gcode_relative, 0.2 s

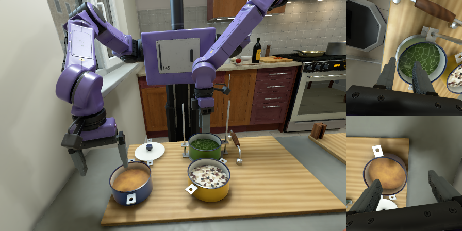R 622 -185 132, 0 0 -100, 29 -96 0, 94. L 381 97 105, 8 2 -100, 99 14 8, 36. Base. Camera 949 37 422, -90 -9 -42, -7 100 -6

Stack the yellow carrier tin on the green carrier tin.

T2 G91 G1 X36.3 Y10.4 Z23.9 A0.0 B0.3 C3.5 S35.5
